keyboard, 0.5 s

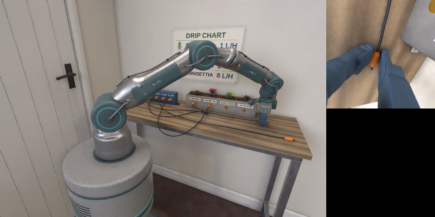R 534 419 852, 20 93 31, 44 -37 82, 16. Base. Camera 432, 0 37 93, 100 1 0

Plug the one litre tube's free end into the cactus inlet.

> x16
